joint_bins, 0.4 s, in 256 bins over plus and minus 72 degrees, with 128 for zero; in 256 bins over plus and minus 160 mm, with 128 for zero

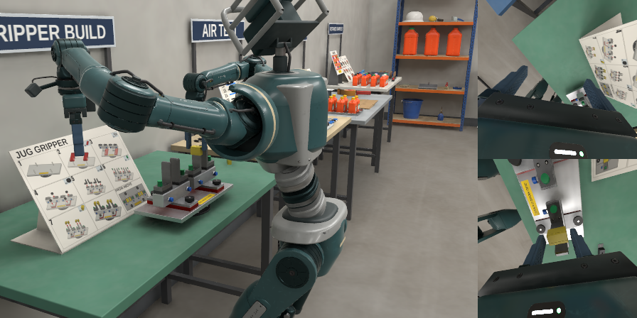R joints 107 41 -101 121 -79 84 -12, 365 -130 198, 0 0 -100, 100 0 0, 48. L joints 143 72 -123 106 -71 104 -103, 381 383 316, 0 0 -100, 71 -71 0, 110. Torso joints 390. Base. Camera -408 1186 578, 41 -87 -27, -91 -43 0

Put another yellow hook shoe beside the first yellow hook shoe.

138 133 135 123 141 140 137 131 128 128 128 128 128 128 128 255 128 128 128 128
